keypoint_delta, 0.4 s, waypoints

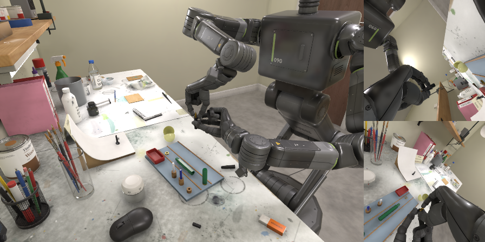R 33 326 639, -7 100 2, -82 -7 57, 3, tips 16 33 124, 16 60 125, 7 44 68, -10 41 60, -22 41 54. L 37 353 637, -90 -2 43, -43 7 -90, 6, tips 15 -35 124, 25 -56 125, 7 -57 125, -11 -43 56, -22 -42 51. Base. Camera 511, -2 48 88, 100 4 0

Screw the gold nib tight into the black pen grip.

R489498496527498514510501495t499499500i500501500m499501504r500500503l500498503 L500500500503500505498501494t502485495i498507498m499508496r500500500l500500500 B500500500
